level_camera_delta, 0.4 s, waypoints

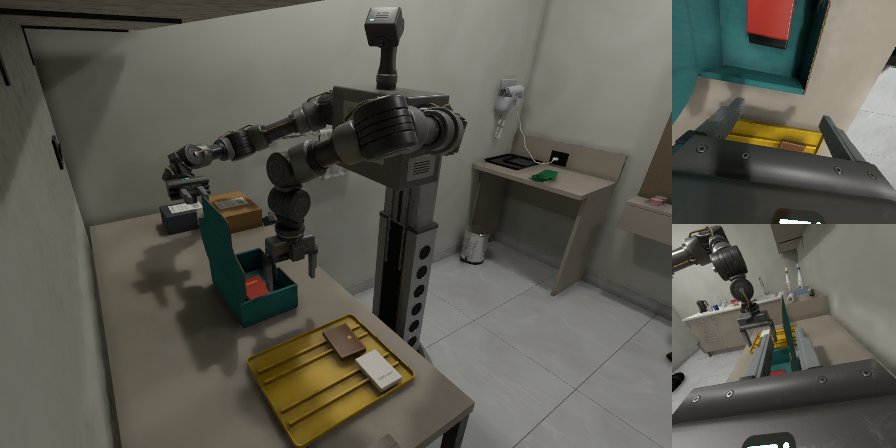R -367 372 923, 57 0 -82, -82 0 -57, 31. L -100 519 761, -1 100 1, 85 0 53, 105. Base. Camera 633, 1 43 90, 100 -2 0

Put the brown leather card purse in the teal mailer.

R500500500 L628493389499506500500 B500500500
